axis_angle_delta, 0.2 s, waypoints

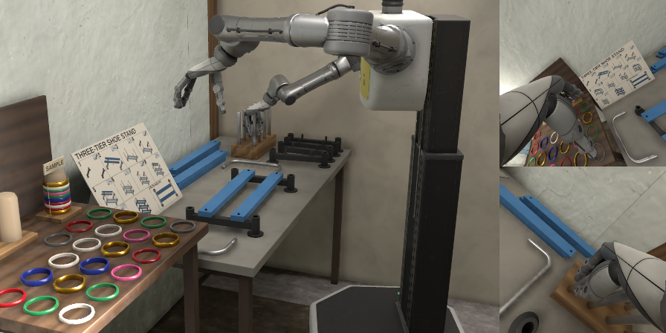R 508 -610 113, 0 0 -100, 99 -17 0, 10, tips 16 34 135, 26 58 136, 7 62 135, -11 43 71. L 595 320 434, 7 -2 -100, -97 25 -7, 104, tips 9 10 133, 25 -112 135, 6 -113 135, -11 -113 131. Base. Camera 356 2009 809, 6 -95 -31, -100 -7 0

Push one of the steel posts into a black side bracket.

right position: 0.0 -0.1 0.1; gripper: 0.0; thumb: 0.2 1.7 -0.5; index: -0.1 -0.2 -0.3; middle: -0.1 -0.5 -0.1; ring: 0.0 0.0 -0.3
left position: 0.0 0.0 0.0
